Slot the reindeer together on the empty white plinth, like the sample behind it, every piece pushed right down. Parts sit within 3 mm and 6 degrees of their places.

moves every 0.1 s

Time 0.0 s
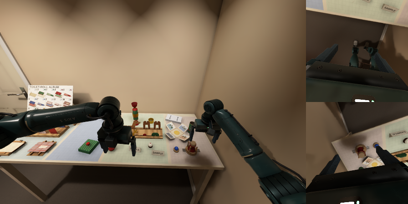C529 R567614349500600500401500512110e591588284 L466599320500600500599500488110e394550300 E507529

hold
B503500503
B513501511
B525503522
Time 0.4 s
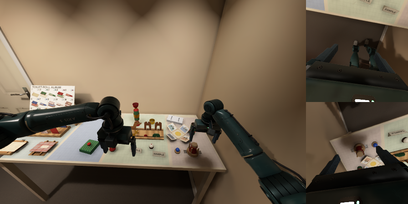C528 R567614350500600501401500512110e591588285 L465599320500600500599500489110e394550301 E507529

B538504532
B548505541
B556506548
B561508553
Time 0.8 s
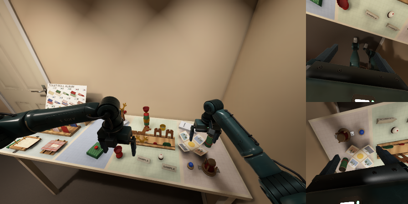C529 R567614349500600501401500512110e592588279 L465599320500600500599500489110e395550299 E507529

B564509556
B564509557
B562508555
B557507550
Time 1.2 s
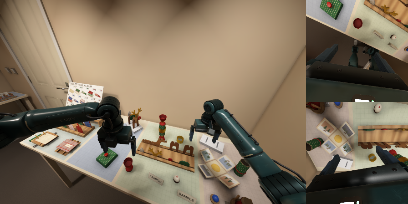C529 R567614349500600500401500512110e592588279 L466599320500600500599500489110e395550298 E507529

B549506543
B540504535
B529503526
B517502515
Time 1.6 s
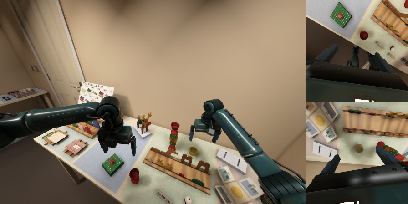C529 R567614349500600500401500512110e591588284 L466599320500600500599500489110e394550299 E507529

hold
hold
hold
hold
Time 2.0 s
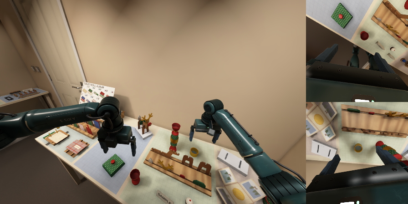C529 R567614349500600500401500512110e591588284 L466599320500600500599500489110e394550300 E507529

hold
hold
hold
E494502
E473509
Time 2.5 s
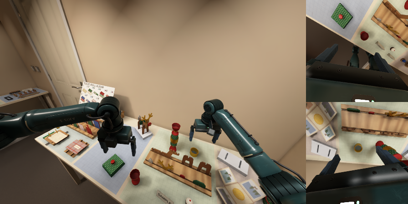C529 R567614350500600500401500511110e591588284 L465599320500600500599500489110e393550299 E506529

E442520
E413530
E400535
E408532
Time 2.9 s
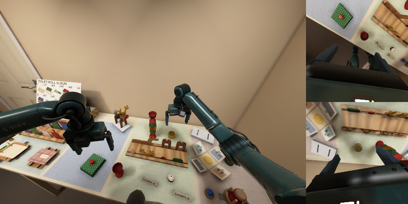C535 R528612365500600500402500481110e570586309 L440597306500600500598500519110e377548265 E489535

E437522
hold
hold
hold
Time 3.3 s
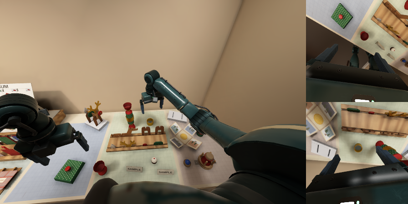C539 R499610368500600501408500461110e552585323 L425595292500600500592500539110e373546238 E477539

hold
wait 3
R500499500500499500500
R498496501502495500500
R496491503504488500500e507490506
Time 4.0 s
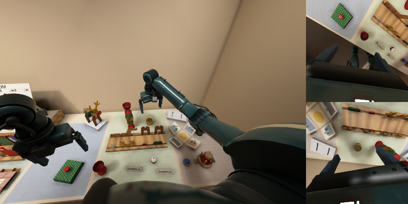C539 R497609368500600502411501455110e551584323 L425595292500600500592500540110e373546238 E476539

R495486503505482500500e512482510
R496484502506476500500e516478511
R497485500506472499500e519475511
R499487497505469498500e521472511
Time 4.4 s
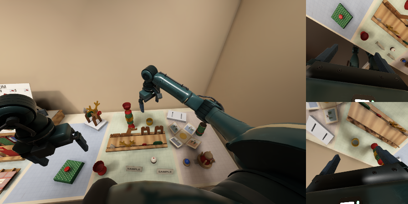C539 R496604369499599510429506430110e557575328 L425595292500600500592500540110e373546238 E476539

R503490494503467497500e524468510
R508494490501467496500e526467507
R514499487499469496500e527468504
R518503485496472497500e528470501
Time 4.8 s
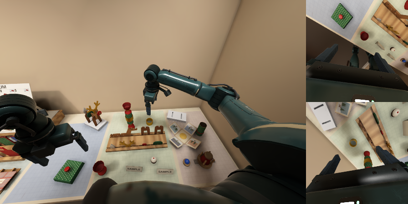C539 R500601364499599511475511404110e568562331 L425595292500600500592500540110e373546238 E476539

R520505484495476497500e525473499
R520506484494480498500e523476497
R518506485494484499500e519483496
R515505488495489499500e515488496
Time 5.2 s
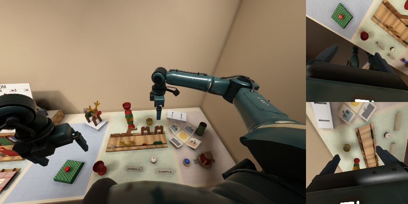C539 R508604357500600503503503400110e578552330 L425595292500600500592500540110e373546238 E476539

R510504492496493500500e508490498
R505502496
R502500499499499500500
hold
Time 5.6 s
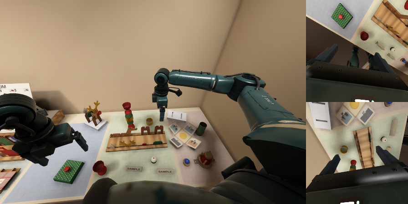C539 R510604356500600500508500400110e581549329 L425595292500600500592500540110e373546238 E476539

hold
R499500500
hold
hold
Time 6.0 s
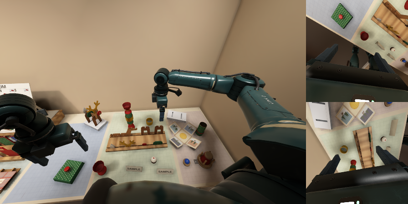C539 R510604356500600500508500400110e580549330 L425595292500600500592500540110e373546238 E476539

R500504500e500504500 L500504500e500504500
R500512500e500512500 L500512500e500512500
R500521500e500520500 L500521500e500520500
R500526500e500524500 L500526500e500524500
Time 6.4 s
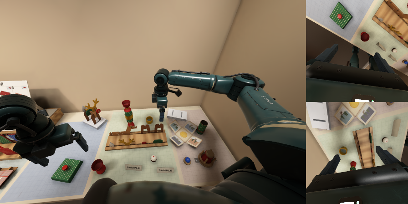C539 R510605356500600500508500400110e580549330 L425596292500600500592500540110e373546238 E476539

R500527500e500525500 L500527500e500525500
R500525500e500524500 L500526500e500524500
R500521500e500523500 L500522500e500522500
R500515500e500519500 L500514500e500518500
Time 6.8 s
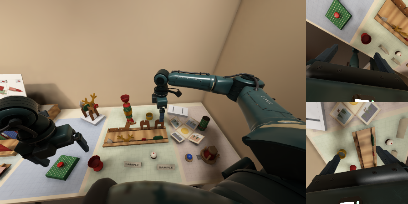C539 R510606356500600500508500400110e580549329 L425597292500600500592500540110e373547238 E476539

L500505500
hold
hold
hold
hold
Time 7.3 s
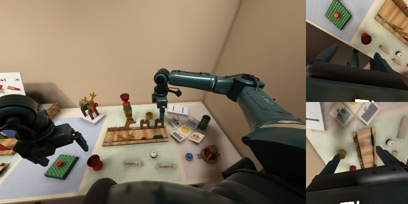C539 R510605356500600500508500400110e580550329 L425596292500600500592500540110e373547238 E476539

R500502500500500500460 L496499495
R500503500500500500460 L492497489
R500504500500500500460 L486494482
R500504500500500500460 L481491477
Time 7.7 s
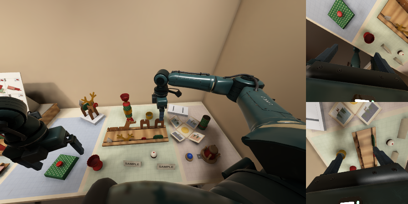C539 R510606356500600500508500400089e580550329 L421595287500600500592500540110e371546232 E476539

R500505500500500500460 L479491475
R500506500500500500460 L481492476
R500507500500500500460 L486494482
R501507500500500500462 L491496489
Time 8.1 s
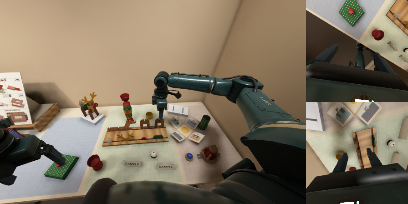C539 R510608356500600500508500400053e580551329 L414591278500600500592500540110e369544218 E476539

R501506500 L496498495
R500504500
R500503500
R500502500
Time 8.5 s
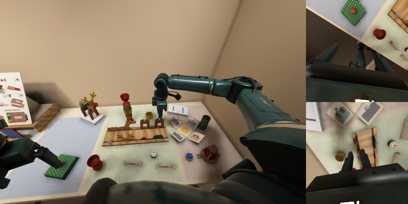C539 R510610356500600500508500400024e580552329 L413590276500600500592500540110e368544216 E476539

hold
hold
R499509498
R498518497
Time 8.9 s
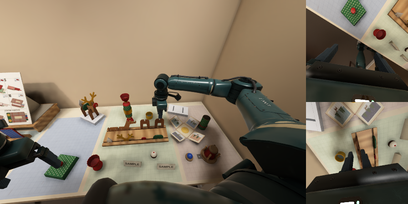C539 R510612355500600500508500400024e580552329 L413590276500600500592500540110e368544217 E476539

R499523497
R500523499
R500518500
R500511500
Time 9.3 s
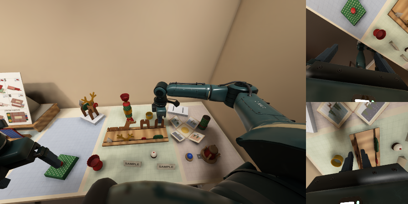C539 R510620355500600500508500400024e580556329 L413590276500600500592500540110e368544217 E476539

R500505500
hold
R500500500
R500500500500500500476
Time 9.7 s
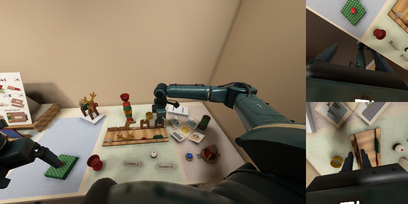C539 R510622355500600500508500400024e580557329 L413590276500600500592500540110e368544217 E476539

hold
hold
hold
hold
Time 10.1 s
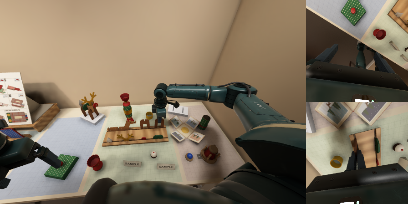C539 R510622355500600500508500400005e580557329 L413590276500600500592500540110e368544217 E476539

hold
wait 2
R500492500
R501483501
R505476505500496500500
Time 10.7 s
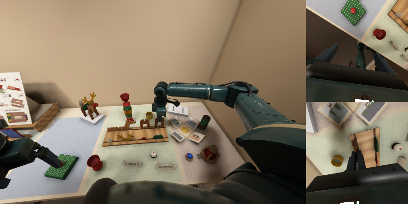C539 R510619355500600500508500400005e580556329 L413590276500600500592500540110e368544217 E476539

R511474510500492500500
R518480516500488501500
R523488520500485501500
R524495521500483501500
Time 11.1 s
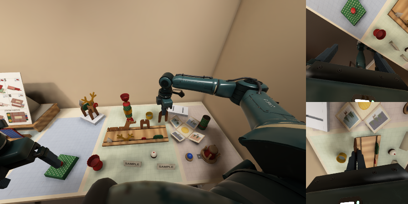C539 R517611361499600500525500403005e584552327 L413590276500600500592500540110e368544217 E476539

R523498520500483501500e510494496
R522499519500483501500
R522499519500483501500 L499500500
R522499519500483501500
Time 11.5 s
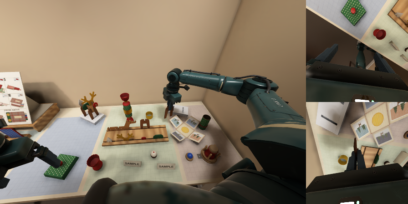C539 R527609369498600499548500412005e588550326 L413590276500600500592500540110e368544217 E476539

R521500518499483501500
R521499517499483501500
R521499518500483501500
R522500518500483501500
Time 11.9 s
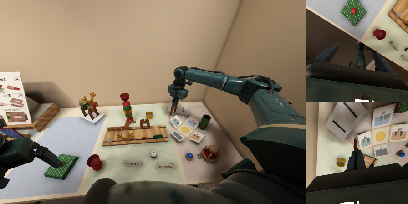C539 R535609376496600497566500425005e590550325 L412590276500600500592500540110e368544216 E476539

R521500518499483500500
R521499518499483500500
R522499519500483501500
R524499520500483501500
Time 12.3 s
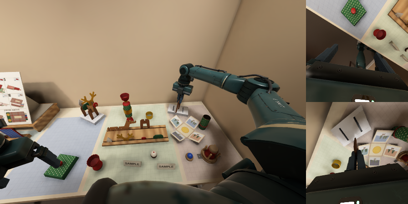C539 R544609384497600494583500444005e588550326 L412590276500600500592500540110e368544216 E476539

R524500520499483500500
R525502521499483500500
R525505521499484500500
R517510515500489500500e487501506
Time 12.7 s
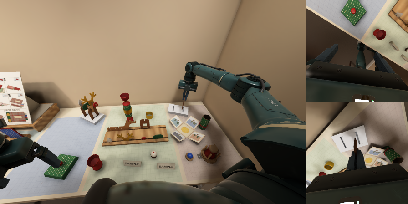C539 R556610394497600491595500469005e583550328 L412590276500600500592500540110e368544216 E476539

R508513507e493500504
R503509502e499501500
hold
R500501499500499500500
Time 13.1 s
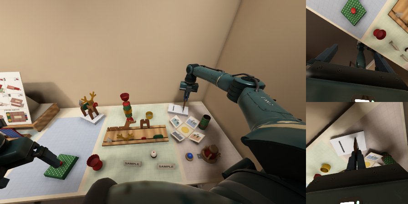C539 R558613396498600492596500473005e581550329 L412590276500600500592500540110e368544216 E476539

R500500500
hold
hold
R499504499
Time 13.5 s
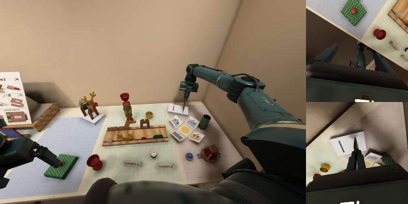C539 R558613396498600492596500473005e581551329 L412590276500600500592500540110e368544216 E476539

R499508498
R499509498
R500507500
R500505501
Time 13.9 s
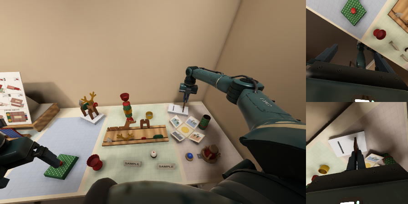C539 R558617395498600492596500473005e581552329 L412590276500600500592500540110e368544216 E476539

R500503502
R500502501
R500502500502500499500
R500503498504500499500
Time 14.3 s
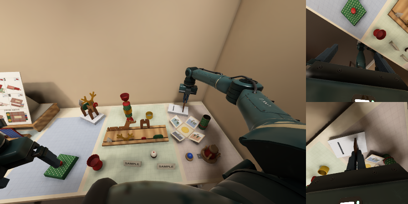C539 R558618396498600492596500473005e581552329 L412590276500600500592500540110e368544216 E476539

R500504497505500499500
R499506497505500499500
R499507497503500499500
R500506498
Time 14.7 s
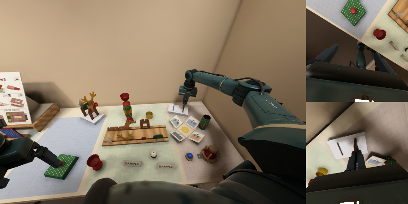C539 R557620394500600499596500473005e586553326 L412590276500600500592500540110e368544216 E476539

R500504499501500500500
R500503500
hold
hold
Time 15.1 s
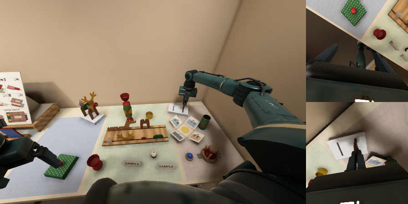C539 R557620394500600500596500473005e587553326 L412590276500600500592500540110e368544217 E476539

R500503500500500500519
hold
hold
hold
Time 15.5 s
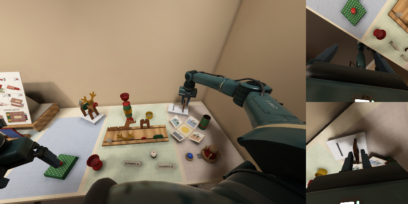C539 R557621394500600500596500473024e587553326 L412590276500600500592500540110e368544216 E476539

R500498500
R500491500
R498483499500501500500
R490476495500504500500
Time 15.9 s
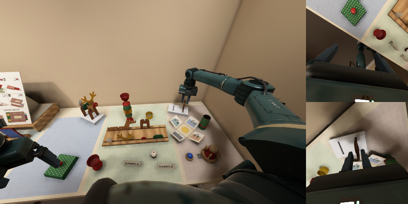C539 R557616394500600500596500472024e587552326 L412590276500600500592500540110e368544216 E476539

R481474489499509500500
R470480483499514500500
R463490478500517500500
R461497477500518500500e497497502
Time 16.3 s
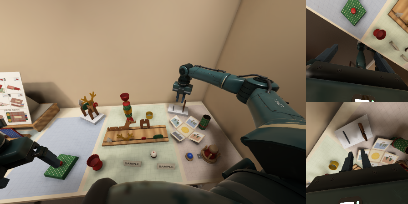C539 R543609386500600500588500453024e588550326 L412590276500600500592500540110e368544216 E476539

R463500478500519500500
R464500480500519500500
R465501480499519500500
R466500480499519501500
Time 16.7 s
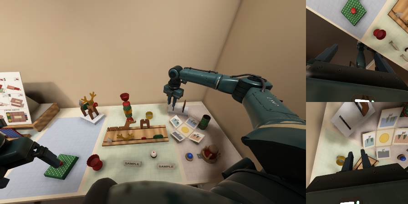C539 R528609377500600500572500430024e585550327 L412590276500600500592500540110e368544216 E476539

R466500480500519501500
R466500480500519500500
R466501480500519500500e482500508
R466501480500519500500
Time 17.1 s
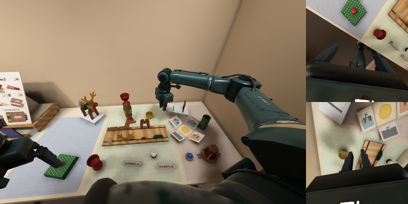C539 R514609368500600501549500413024e579550330 L412590276500600500592500540110e368544216 E476539

R465500480500519500500
R464500479499519500500
R463501478499519500500
R462502478500518500500
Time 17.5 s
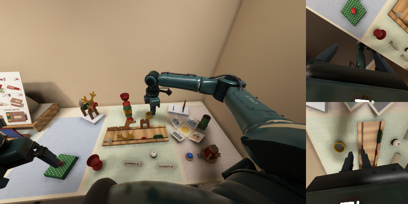C539 R498609359500600500523500403024e569552333 L412590276500600500592500540110e368544216 E476539

R463504479500517500500
R472507484500512500500e479503503
R484509490500507500500
R493506496
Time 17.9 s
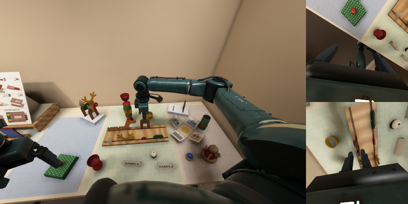C539 R488612353500600500508500400024e560554334 L412590276500600500592500540110e368544216 E476539

hold
hold
hold
hold
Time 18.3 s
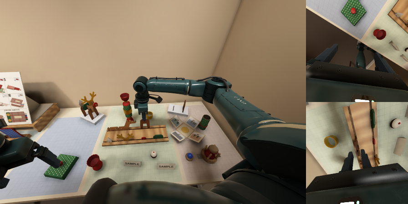C539 R487613353500600500508500400024e560554334 L412590276500600500592500540110e368544216 E476539

hold
R501500500
hold
hold
